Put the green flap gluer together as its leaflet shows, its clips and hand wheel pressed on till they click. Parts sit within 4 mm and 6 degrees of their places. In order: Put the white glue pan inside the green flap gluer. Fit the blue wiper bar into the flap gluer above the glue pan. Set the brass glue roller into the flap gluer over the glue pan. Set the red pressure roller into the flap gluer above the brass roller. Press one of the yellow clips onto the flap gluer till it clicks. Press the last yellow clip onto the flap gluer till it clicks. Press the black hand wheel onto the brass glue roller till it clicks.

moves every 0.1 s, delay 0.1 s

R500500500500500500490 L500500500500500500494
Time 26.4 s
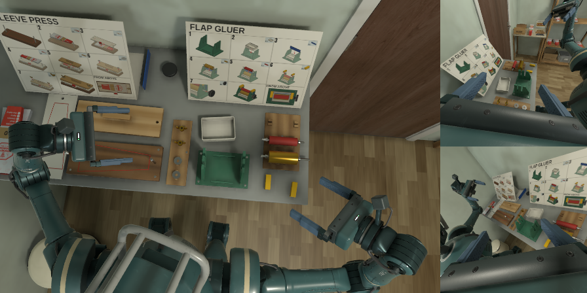C577 R552684264429544556570532564110e598733211 L447688300589543516506524403110e364731283

R500504502500500499500 L504505502499500501500
R499510505500499498500 L510513506499500504500
R498521510501499495500 L516522510498499506500
R496534516502498492500 L521527512497499508500
R495542519502498490500 L525533514496499509500
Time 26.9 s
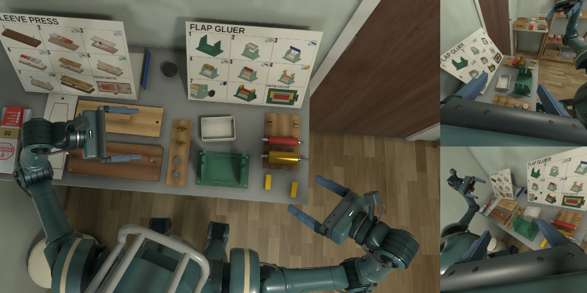C577 R551691267431547555571527565100e597736213 L452695303586549515505522402104e366732284

R495546521502498489500 L529538517496499511500
R495547522502497489500 L531541518496498512500
R495547522502497489500 L531540517496498512500
R496545521502498489500 L531541517496499511500
R496542520501498489500 L530540517496499511500
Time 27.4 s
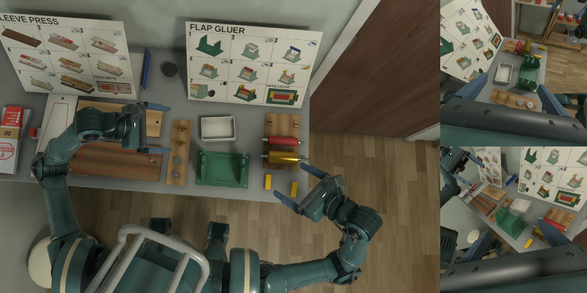C577 R548716279439558554571510570100e593751217 L469716312573567512503514401104e377733289

R496535517501498491500 L530541518496498512500
R498523511501499494500 L530540518496498512500
R499512505 L530539517496499511500
R500504502500500499500 L530540517496499511500
L530540517496498512500
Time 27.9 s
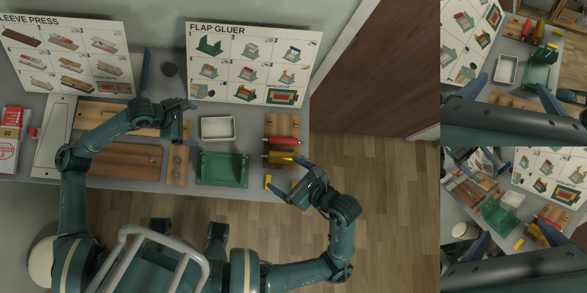C577 R547730286445564554570500571100e590758216 L485738322557582507503507400104e393733294

L530539517496498512500
L529538516497499510500
L526537515497499509500
L520531510498499507500
L512521505
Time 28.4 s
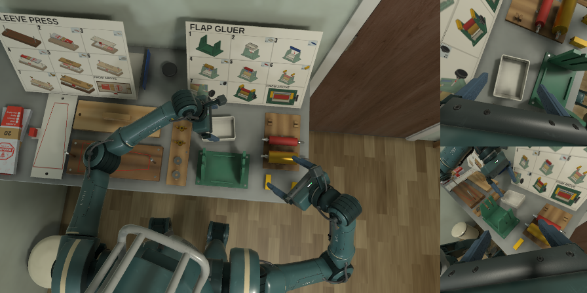C577 R547730286445565554570500571100e590758216 L501759330538592502504500400104e415732295

L505512502
R499500500 L501505501
L501501500
hold
L500500500
hold
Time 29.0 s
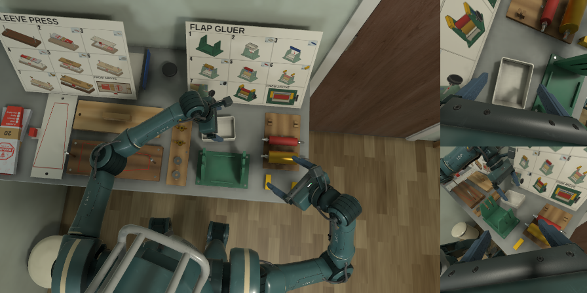C577 R547730286445564554570500571100e590758216 L503764331537593502505500400104e419733294

hold
L501501500
L505507499499500500500
L508514498
L510520498
L510522499
L508520500
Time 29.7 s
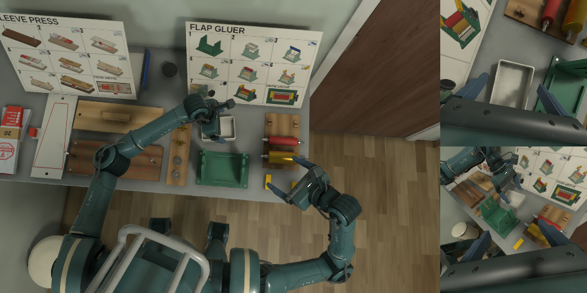C577 R547730286445564554570500571100e590758216 L506770330538593501505499400104e421736294

L506515500
L503509500
hold
L500500500
L500500500500501500470
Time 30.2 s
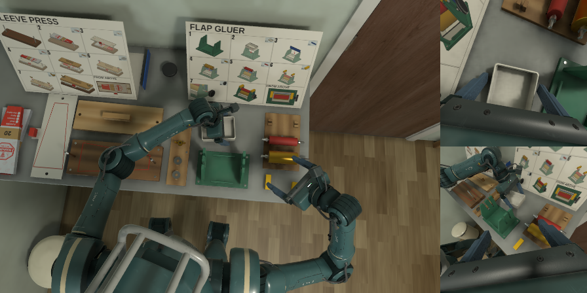C577 R547730286445564554570500571100e590758216 L509776330538593501505499400104e424738293

hold
hold
hold
hold
hold
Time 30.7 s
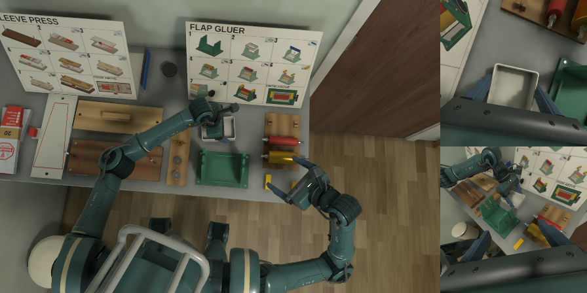C577 R547730286445564554570500571100e590758216 L509776330537593501504499400083e424738293

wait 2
L500493500
L499484499e500497500
L497472497e499491502
L495463495500501500500
L491455492500502500500
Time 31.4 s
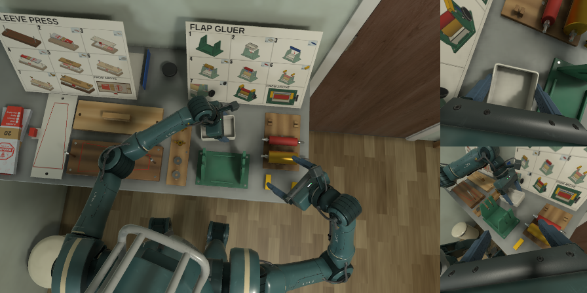C577 R547730286445564554570500571100e590758216 L508770330538593501504499400083e424736293

L487454487500503500500
L484459479500503500500
L482466471499504501500
L483479461499505501500
L485491453500505501500
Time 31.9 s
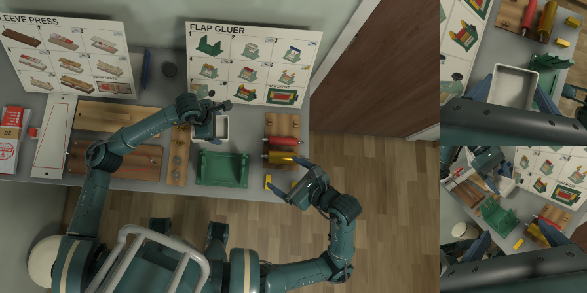C577 R547730286445564554570500571100e590758216 L501748321537593499499500400083e417728295

L489499452
L492501455499503500500
L496501466e498510499
L499500478499502500500e503507499
L501501489e502500500
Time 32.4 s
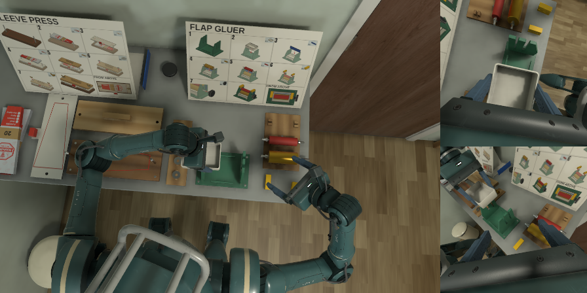C577 R547730286445564554570500571100e590758216 L495745298537593497492500400083e409731296

hold
L500501500
hold
L500501500
L500501500
